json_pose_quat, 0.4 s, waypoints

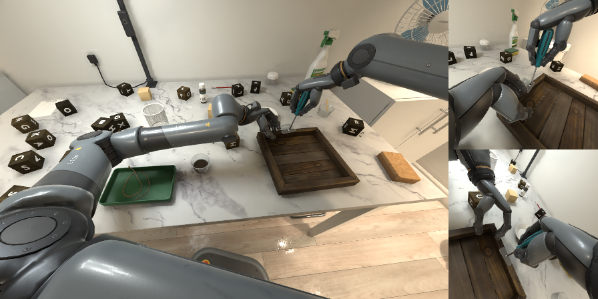R 617 -145 132, -2 -1 -100, 58 81 -1, 1, tips 24 36 122, 25 62 126, 6 46 119, -14 43 56. L 561 -74 65, -14 -71 -69, -98 22 -3, 34, tips 17 -22 124, 26 -72 125, 6 -72 124, -15 -72 121. Base. Head 13 50. Camera 122 17 442, 63 14 -76, 22 -98 0
{"right": {"position": [0.617, -0.145, 0.132], "rotation": [0.006, -0.304, -0.953, 0.005], "gripper": 0.001, "thumb": [0.024, 0.036, 0.122], "index": [0.025, 0.062, 0.126], "middle": [0.006, 0.046, 0.119], "ring": [-0.014, 0.043, 0.056]}, "left": {"position": [0.561, -0.074, 0.065], "rotation": [0.300, 0.570, -0.721, 0.257], "gripper": 0.034, "thumb": [0.017, -0.022, 0.124], "index": [0.026, -0.072, 0.125], "middle": [0.006, -0.072, 0.124], "ring": [-0.015, -0.072, 0.121]}, "base": [0.000, 0.000, 0.000], "head": [0.219, 0.866]}

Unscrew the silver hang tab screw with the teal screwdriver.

{"right": {"position": [0.616, -0.143, 0.128], "rotation": [0.006, -0.626, -0.780, 0.006], "thumb": [0.023, 0.052, 0.116], "index": [0.024, 0.046, 0.120], "middle": [0.006, 0.047, 0.119], "ring": [-0.013, 0.043, 0.056]}, "left": {"position": [0.562, -0.074, 0.054], "rotation": [0.312, 0.576, -0.714, 0.247], "thumb": [0.017, -0.021, 0.124], "middle": [0.006, -0.073, 0.125], "ring": [-0.015, -0.077, 0.123]}, "head": [0.213, 0.866]}
